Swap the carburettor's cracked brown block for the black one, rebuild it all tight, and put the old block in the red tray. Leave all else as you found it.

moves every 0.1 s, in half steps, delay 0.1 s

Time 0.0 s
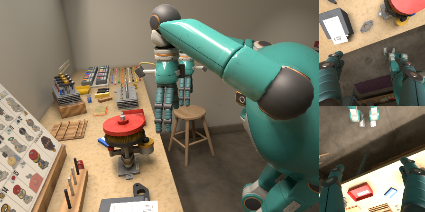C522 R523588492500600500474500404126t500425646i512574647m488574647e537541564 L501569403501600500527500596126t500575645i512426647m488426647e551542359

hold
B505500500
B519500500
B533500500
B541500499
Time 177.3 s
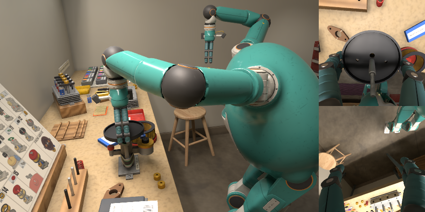C522 R565574600500600500473500404126t500425646i512574647m488574647e636534612 L463596440500600500487500599126t500574646i512429647m488429647e508542380

hold
hold
L500510500
L500520500
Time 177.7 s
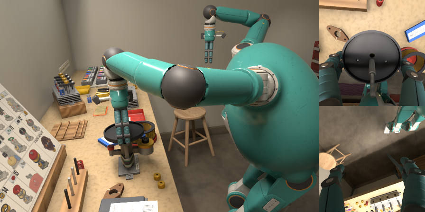C522 R565574600500600500473500404126t500425646i512574647m488574647e636534612 L463596440499600500487500599126t500574646i512429647m488429647e508542379

L500520500
L498512500
hold
hold
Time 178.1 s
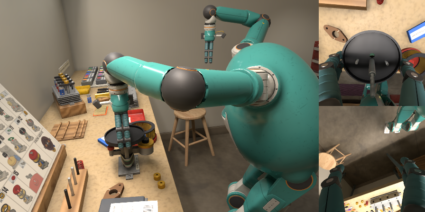C522 R565574600500600500473500404126t500425646i512574647m488574647e636534612 L463600440500600500487500599126t500574646i512429647m488429647e508543379

hold
L500502500t500490504i500509503m500510503
Lt500499500i500500501m500500501
Lt500501500i500498500m500499500
Lt500502499i500498500m500497500
Lt500503498i500497499m500497499
Lt500507496i500492496m500492496
Lt500509495i500491495m500491495
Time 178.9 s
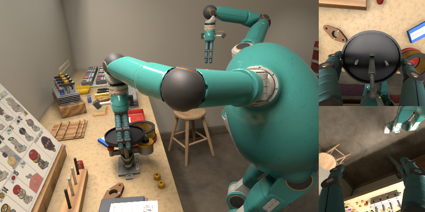C522 R565574600500600500473500404126t500425646i512574647m488574647e636534612 L463600440500600500487500599126t500577644i512425646m488425646e508543379

Lt500506496
Lt500503498
Lm500499499
Li500499499
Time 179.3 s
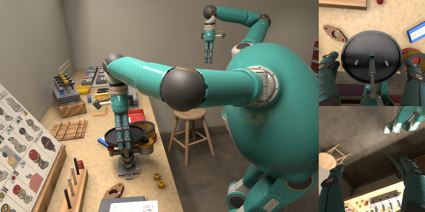C522 R565574600500600500473500404126t500425646i512574647m488574647e636534612 L463600440500600500487500599126t500585640i512417642m488417641e508543379

hold
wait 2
L500492500
L500478500
L500466500
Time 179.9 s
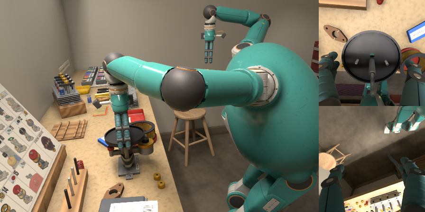C522 R565574600500600500473500404126t500425646i512574647m488574647e636534612 L463598440500600500487500599126t500585640i512417641m488417641e508543379

L500464500
L500472500
hold
L500498500
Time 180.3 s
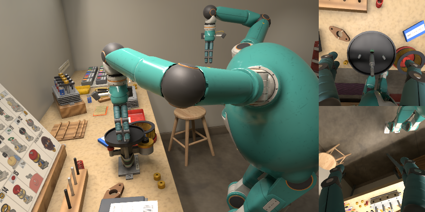C522 R565574600500600500473500404126t500425646i512574647m488574647e636534612 L463593440500600500487499599126t500585640i512417641m488417641e508542380

L500500500
hold
L500488500t500491506i500508505m500509505
L500468500t500487506i500511506m500512506
L500446500500498500500t500487505i500512505m500512505
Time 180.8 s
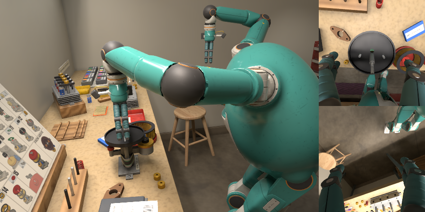C522 R565574600500600500473500404126t500425646i512574647m488574647e636534612 L463589440499600500487500599126t500579644i512422644m488423645e508541380

L502428500500496500500t500489501i500512502m500511502
L509430496500484500500t500495500i500512501m500513500e502478508
L517450487500464498500t500499500i500512500m500511500e514478497
L524472479500446498500t500499500i500512500m500511500
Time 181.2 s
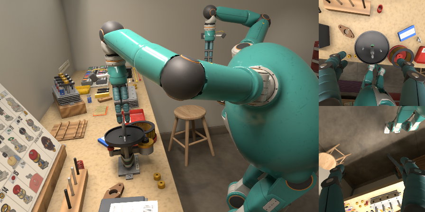C522 R565574600500600500473500404126t500425646i512574647m488574647e636534612 L465576439500600500473500596114t500569646i512437647m488438647e509537381

L529490476500434498500t500491500i500511500m500512500
L533504475500426500500t500490500i500512500m500512500
L534514473500424500500t500490500i500512500m500511500
L534520473500424498500t500491500i500512500m500512500
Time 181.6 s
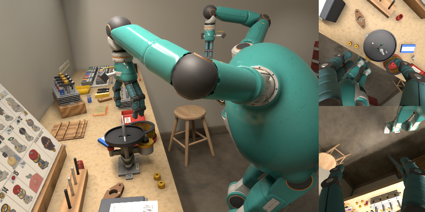C522 R565574600500600500473500404126t500425646i512574647m488574647e636534612 L472576433499600500427500569091t500560646i512451647m488451647e516537375

L532526473500424498500t500491500i500512500m500512500
L533532475500422498500t500491500i500512500m500512500
L535538475500422498500t500491500i500512500m500512500
L534544473500424500500t500490500i500512500m500512500
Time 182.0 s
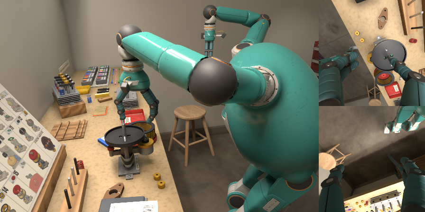C522 R565574600500600500473500404126t500425646i512574647m488574647e636534612 L479582427500600499402500518068t500549646i512464647m488465647e524538369

L532552473500424500500t500490500i500505500m500505500
L532564473500424500500t500490500i500505500m500505500
L530582474500424500500t500489500i500503500m500503500
L526594479500440500500t500488500
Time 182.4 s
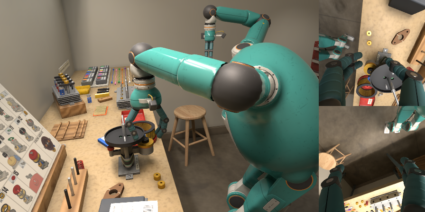C522 R565574600500600500473500404126t500425646i512574647m488574647e636534612 L487597422500600499408499461049t500537646i512472647m488472647e534540364

L515598488500464498500t500498499i500503499m500503499
L505586497500484498500t500492498i500508498m500507498
L500568500500494500500t500497499i500502499m500502499
L500546500t500489498i500505499m500506499
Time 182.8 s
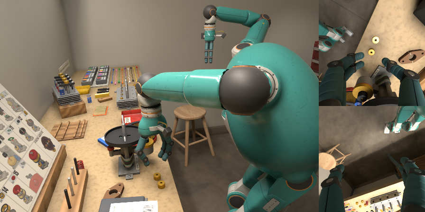C522 R565574600500600500473500404126t500425646i512574647m488574647e636534612 L489615420501600499416500446035t500529645i512477645m488477645e534541363

L500526500t500499501i500496501m500497501
L500512500t500500501
L500506500i500496501
hold
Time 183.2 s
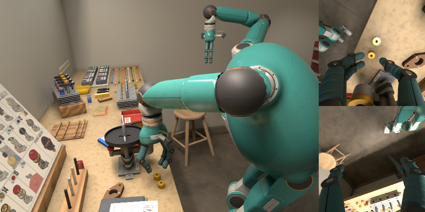C522 R565574600500600500473500404126t500425646i512574647m488574647e636534612 L489619420501600499416500446035t500527645i512474646m488475646e533541364

hold
Lm500499500
L500506500
L498520500
L498530500
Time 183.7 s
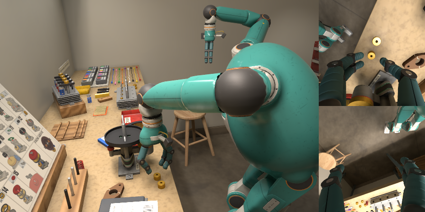C522 R565574600500600500473500404126t500425646i512574647m488574647e636534612 L489621420501600499416500446036t500527645i512474646m488474646e533542364

L498532499
L498526500
L500516500
L500508500
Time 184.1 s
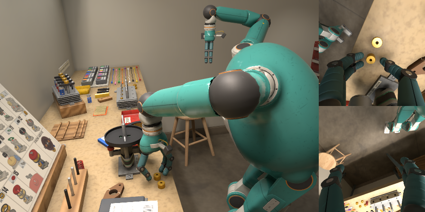C522 R565574600500600500473500404126t500425646i512574647m488574647e636534612 L489627420501600499416500446036t500527645i512474646m488474646e531543364

L500504500
hold
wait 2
Lt500495500i500505500m500505500
hold
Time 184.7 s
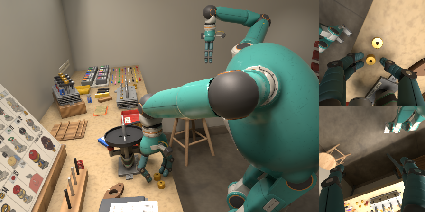C522 R565574600500600500473500404126t500425646i512574647m488574647e636534612 L489627420501600499416500446036t500527645i512474646m488474646e530543364

Lt500495500
Lt500495500i500505500m500505500
Lt500495500i500504500m500505500
Lt500495500i500504500
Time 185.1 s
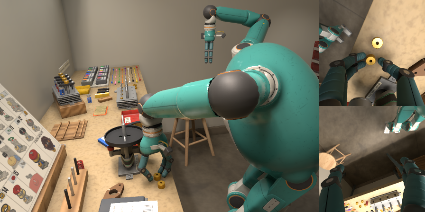C522 R565574600500600500473500404126t500425646i512574647m488574647e636534612 L489627420501600499416500446024t500521645i512479646m488479646e530543364

Lt500495500i500505500m500505500
Lt500495500m500505500
Lt500498500i500505500
Lt500497499i500502499m500502499
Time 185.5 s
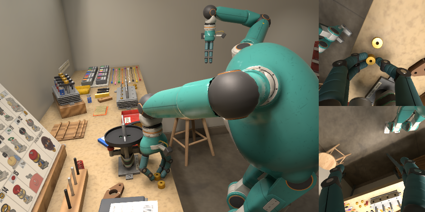C522 R565574600500600500473500404126t500425646i512574647m488574647e636534612 L489627420501600499416500446016t500516646i512483647m488484647e530543364

Lt500492497i500506498m500505498
Lt500486494i500509496m500509496
L500494500t500484493i500511496m500511496
L502480500i500512496m500512496
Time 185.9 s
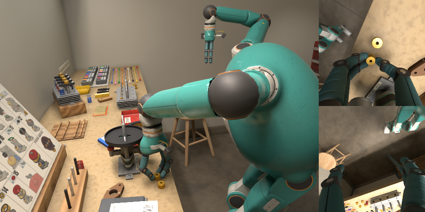C522 R565574600500600500473500404126t500425646i512574647m488574647e636534612 L489627420501600499416500446013t500515645i512484646m488485646e531543364

L500462500
L499448502
L495434505
L492418508500498500500
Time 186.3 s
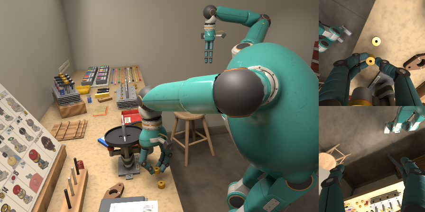C522 R565574600500600500473500404126t500425646i512574647m488574647e636534612 L488618420500600499416500446013t500514645i512484646m488485646e533541364

L487408514500494500500
L481400521500492500500
L473400532500490500500
L465404540501486498500
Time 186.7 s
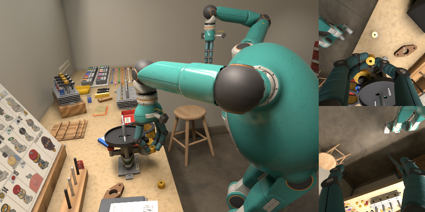C522 R565574600500600500473500404126t500425646i512574647m488574647e636534612 L485597424500600499419499442013t500514645i512485646m488485646e529540366

L457412548501484498500
L448422557500482500500e423488555
L442438564498478500500e422484565
L437454568500476500500e426484573
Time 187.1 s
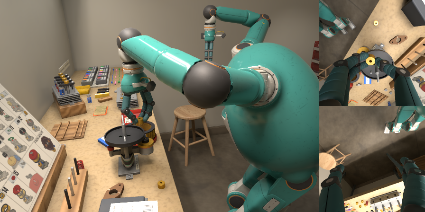C522 R565574600500600500473500404126t500425646i512574647m488574647e636534612 L474579435501600499427500432013t500514645i512485646m488485646e513538377

L442480562500478500500e438494565
L455504549500484500500
L471526530500490500500
L487540514500494502500
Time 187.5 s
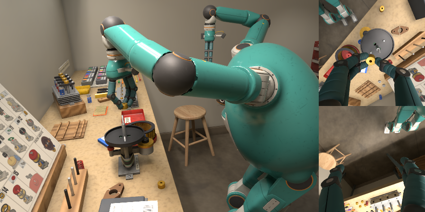C522 R565574600500600500473500404126t500425646i512574647m488574647e636534612 L463576447502600499437500422013t500514645i512485646m488485646e502538388

L497538503
L500526500
L500514500
hold
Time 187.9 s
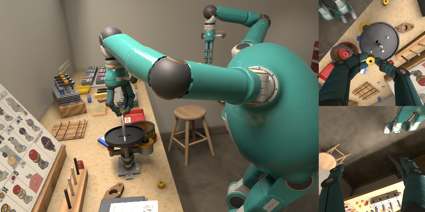C522 R565574600500600500473500404126t500425646i512574647m488574647e636534612 L462583448501600499439500421013t500514645i512485646m488485646e502540388

hold
hold
L500518498501500498500
L500534498503500495500
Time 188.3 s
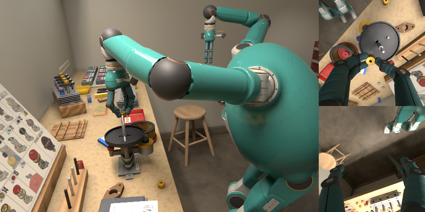C522 R565574600500600500473500404126t500425646i512574647m488574647e636534612 L462585448501600499439500421013t500514645i512485646m488485646e502540387

L499538496
L501534498501500498500
L502528500
L500518500
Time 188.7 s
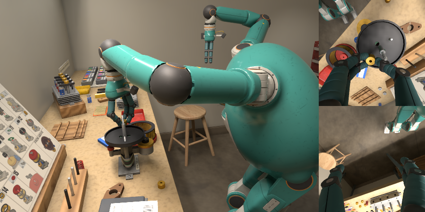C522 R565574600500600500473500404126t500425646i512574647m488574647e636534612 L462593448504600500439503421013t500514645i512485646m488485646e502543386

L500512500
L500510500
L500506498
hold
